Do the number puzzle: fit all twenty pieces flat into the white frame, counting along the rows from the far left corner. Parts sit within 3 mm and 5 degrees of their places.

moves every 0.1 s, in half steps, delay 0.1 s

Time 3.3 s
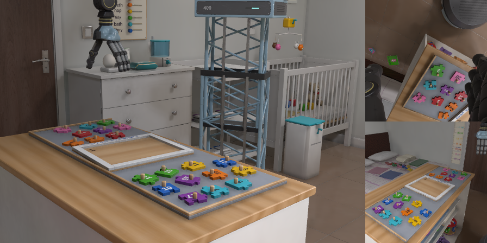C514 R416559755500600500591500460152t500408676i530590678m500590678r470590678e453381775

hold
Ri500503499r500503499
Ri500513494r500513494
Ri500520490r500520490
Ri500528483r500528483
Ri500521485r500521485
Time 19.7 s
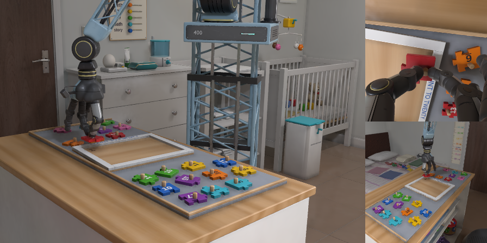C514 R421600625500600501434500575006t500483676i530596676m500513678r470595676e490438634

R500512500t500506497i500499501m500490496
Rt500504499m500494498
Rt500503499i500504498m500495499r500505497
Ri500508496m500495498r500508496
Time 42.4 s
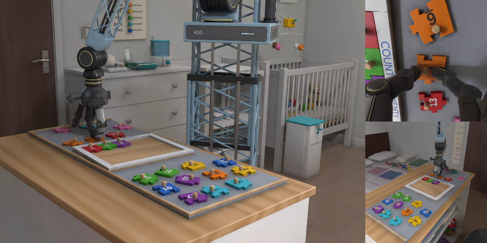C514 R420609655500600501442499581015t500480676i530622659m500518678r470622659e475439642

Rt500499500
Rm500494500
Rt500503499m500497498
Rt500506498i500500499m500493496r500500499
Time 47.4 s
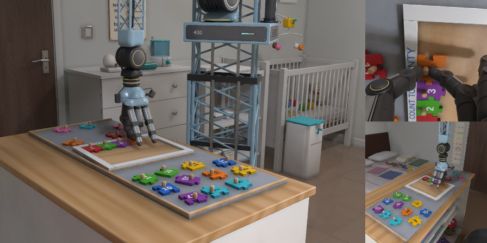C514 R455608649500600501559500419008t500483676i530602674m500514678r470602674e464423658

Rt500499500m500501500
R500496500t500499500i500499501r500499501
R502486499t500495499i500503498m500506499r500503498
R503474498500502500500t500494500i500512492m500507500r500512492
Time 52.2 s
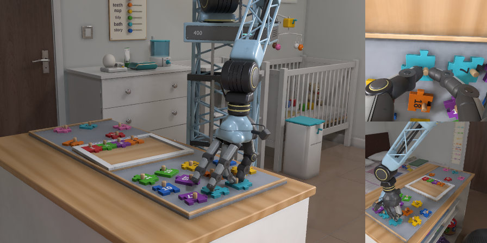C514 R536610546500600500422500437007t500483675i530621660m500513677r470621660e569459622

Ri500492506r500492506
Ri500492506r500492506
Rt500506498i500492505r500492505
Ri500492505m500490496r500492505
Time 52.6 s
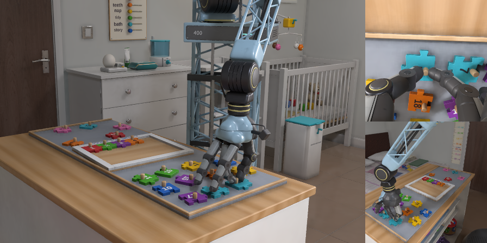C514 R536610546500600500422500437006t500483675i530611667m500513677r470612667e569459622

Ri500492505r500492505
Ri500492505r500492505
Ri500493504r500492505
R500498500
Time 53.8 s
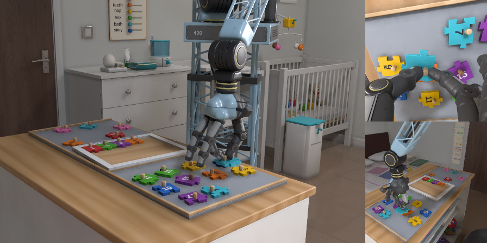C514 R527597561500600500411500455006t500483675i530597676m500513677r470597675e569443626

R429500611502546499500e471458509
R430500613500546500500e461460508
R428500613502546499500e454464508
R429500611503546501500
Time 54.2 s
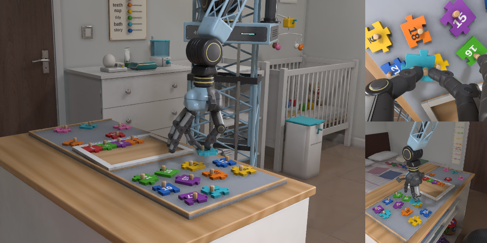C514 R513597584500600499401500487006t500483675i530597676m500513677r470594676e562433628

R429500611503546501500
R430502613502544499500
R429500611500544500500
R429500611500546500500e422478507
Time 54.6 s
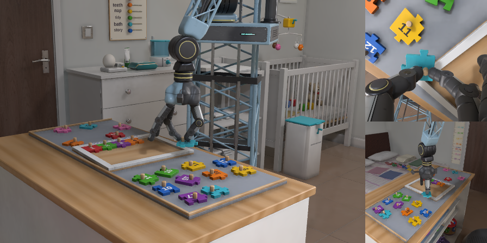C514 R498597608500600500402500520006t500483675i530597676m500513677r470594676e549425630

R429500611503546501500e423482509
R430500613503546501500e415486511
R429500611502546499500e409488514
R429500611500546500500e410494516
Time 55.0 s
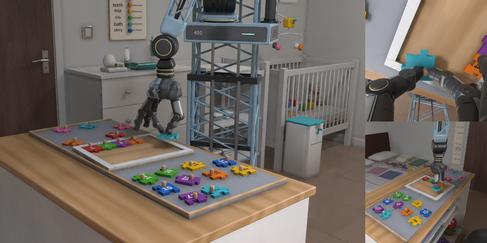C514 R483597631500600500414499552006t500483675i530597676m500513677r470594676e530420632

R433506606500544500500e417506512
R438512599502540499500
R452522577503530501500
R464530555501522502500
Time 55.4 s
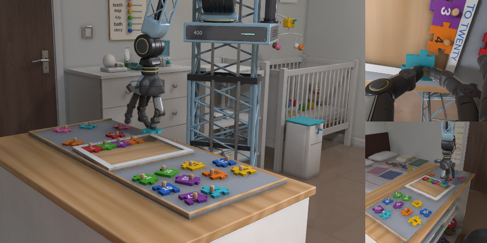C514 R469598652500600500434500575006t500483675i530597676m500513677r470594676e512421635

R483528530501512502500
R492522511
R499512503
R500504500500500500500
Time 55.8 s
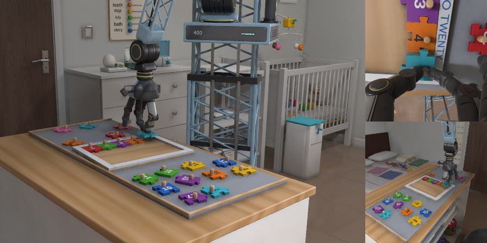C514 R466604658500600501440499580006t500483675i530597676m500513677r470594676e505428633

hold
hold
R500506500500502500500
R501510497
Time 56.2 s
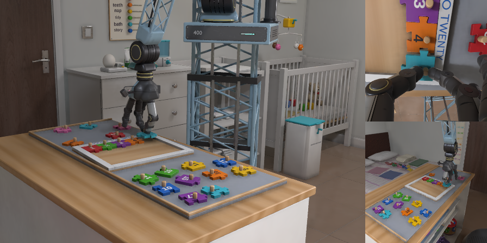C514 R466604658500600501440499580006t500483675i530597676m500513677r470594676e505428633

R501512497500502500500
R500510500
R500510500
R500508500
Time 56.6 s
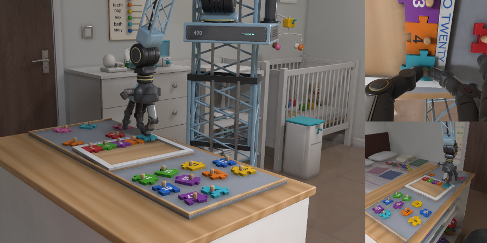C514 R466606658500600501441499581006t500483675i530597676m500513677r470594676e505431632

R500506500
R500504500
hold
hold
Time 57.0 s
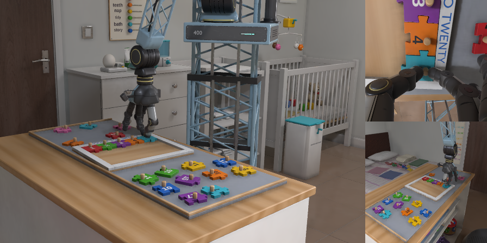C514 R466608658500600501441499581006t500483675i530597676m500513677r470594676e505432631

hold
R500502500t500503499m500495498
Rt500499500m500499500
Rm500501500
R500498500t500499500
Rt500499500m500501500
R499496503t500499500i500502499m500502500r500502499
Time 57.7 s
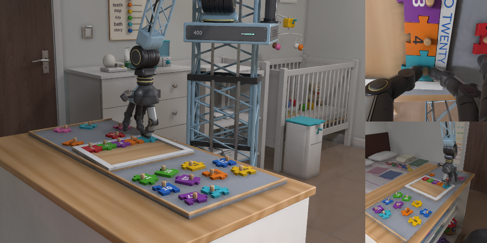C514 R466608658500600501441499581010t500481675i530597676m500515678r470594676e505432631

R498486501t500495500m500505500
R496474500500502500500t500496500
R480458497500510500500i500510494m500504500r500511494
R460450495500520500500i500516490m500503500r500516492e473446538
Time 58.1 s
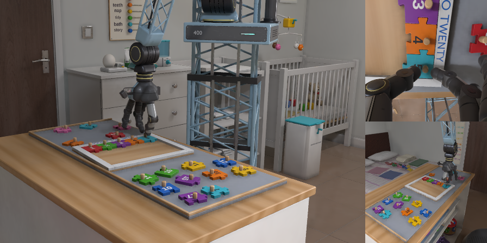C514 R465604658500600501442499582018t500478676i530599675m500519678r470596675e505429632

R434460489500534500500t500499500i500519487r500521488e467464532
R416478485500542500500i500516489r500514491e479502507
R402492481500548500500i500511492r500512491e483528491
R397496480500552500500i500506495r500508493e482540485
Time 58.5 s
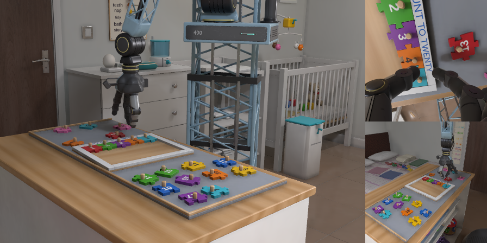C514 R450597655500600501465499594021t500477676i530620661m500521678r470617663e499423638

R388498480500558500500e476544486
R381500480500560500500i500502498e471556484
R375502478500562500500i500504496r500502499e466562485
R378506479499562503500e461566487
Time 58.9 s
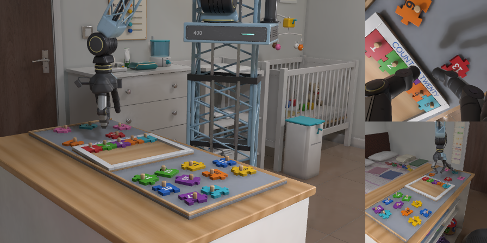C514 R427597651501600501506499600021t500477676i530621660m500521678r470624657e495433634

R388510480499558503500e459564493
R413518484498544501500e463560495
R441524489498530501500i500505496e469548499
R469524494499516503500
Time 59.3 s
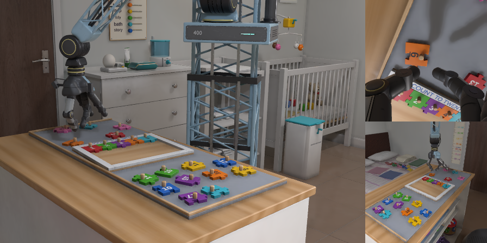C514 R405600647501600501542499591021t500477676i530622660m500521678r470625657e487447632

R489518497499506503500i500503497
hold
R500502500i500499500
hold
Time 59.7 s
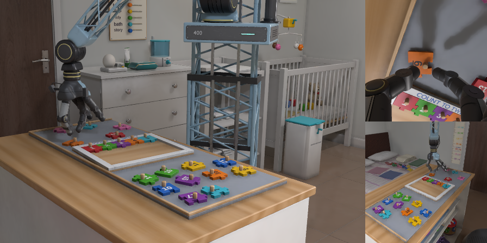C514 R403603646500600501546499589021t500477676i530625656m500521678r470625657e484452632

hold
R502512499i500501500
R502524499i500500501
R500530500i500500501
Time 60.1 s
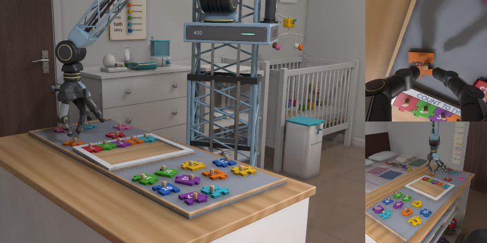C514 R403604646500600501546499589021t500477676i530626656m500521678r470625657e484452632

R500526500t500501500m500499500
R500520500t500504500m500496500
R500512500
R500504500t500504500m500496500
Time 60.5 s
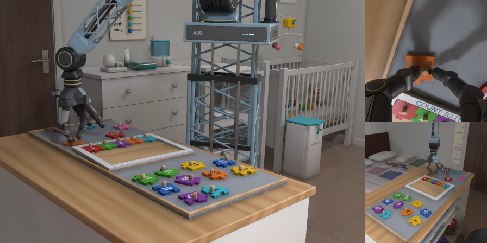C514 R403609646500600501546499589017t500478676i530623658m500519678r470625657e482456632

Rt500504500m500496500
Rt500504500m500496500
Rt500504500m500496500
Rt500499500m500496500
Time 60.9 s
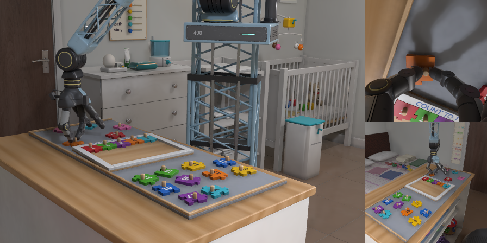C514 R403610646500600501546500589009t500482676i530623658m500515678r470625657e482456632

Rt500501499m500498499
R500498500t500504498i500499501m500494497r500497503
R500484500t500508497i500495505m500490495r500493506
R503466496500498500500i500491507r500493506
R511448487500488500500i500492507m500491497r500492506
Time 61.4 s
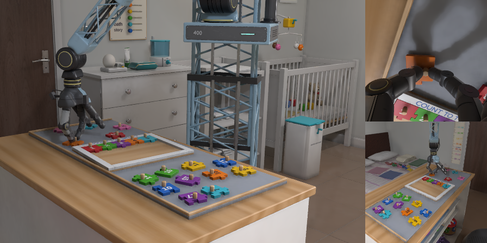C514 R403608646500600501546499589007t500483675i530621660m500513677r470622659e482455632

R524442473500472500500i500492506r500492506e538456495
R539454451500452500500i500492505r500492506
R554474433500436500500i500492505r500492505
R562490419502422499500i500492505m500490496r500492505
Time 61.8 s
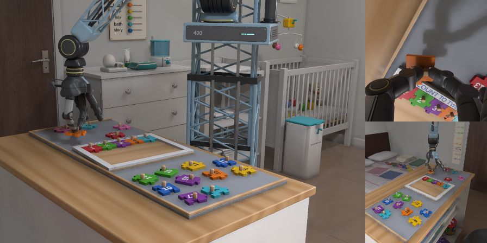C514 R408598641500600500528500596006t500483675i530611668m500513677r470612667e489446631

R568498414502416499500i500492505r500493504
R568506416500418500500r500493504e543488487
R562512422499426498500
R549522440499442498500r500495503
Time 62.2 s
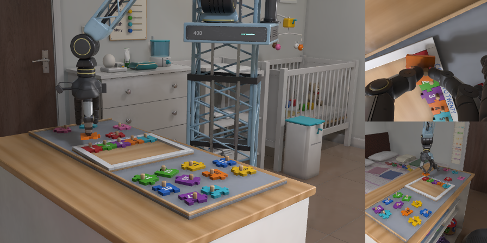C514 R421597623499600501470499595006t500483675i530601674m500513677r470603672e499441629

R532528459500460500500
R516528480500478500500
R509522491
R502512499
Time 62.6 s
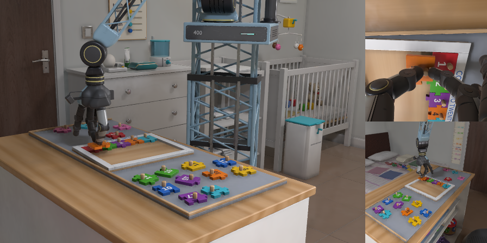C514 R429602614500600501441499581006t500483675i530600675m500513677r470599675e502444627

hold
hold
hold
R499506498
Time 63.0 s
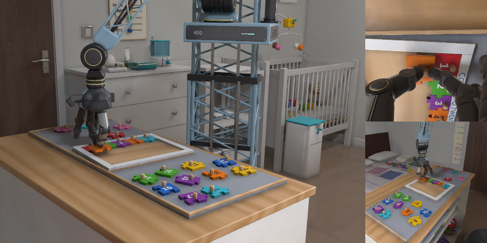C514 R429604613500600501441499581006t500483675i530600675m500513677r470598675e501445627

R498512497
R498514497
R499510498
R499508503
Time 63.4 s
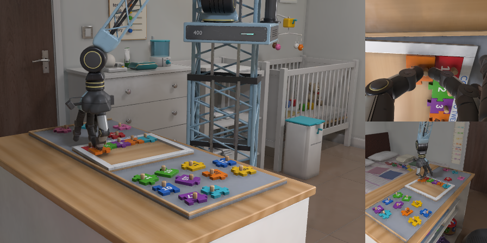C514 R429606613500600501441499581006t500483675i530600675m500513677r470598675e500446627

R499510503
hold
R500506500
hold
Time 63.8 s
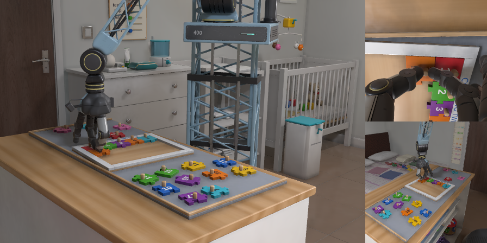C514 R429608613500600501441499581006t500483675i530600675m500513677r470598675e500447627

hold
hold
hold
Rt500503499m500495498
R500502500t500501500m500499500
